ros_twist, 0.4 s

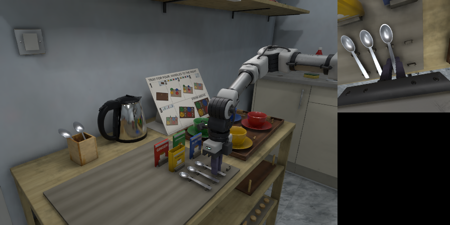R 498 387 23, 0 0 -100, 33 -94 0, 11. Base. Camera 10 827 461, 83 -44 -34, -47 -88 -1

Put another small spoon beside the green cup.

twist: {linear: {x: 0.000, y: -0.008, z: 0.050}, angular: {x: 0.00, y: 0.00, z: 0.00}}
gripper: {position: 0.000}
cmd_vel: {linear: {x: 0.000, y: 0.000}, angular: {z: 0.000}}
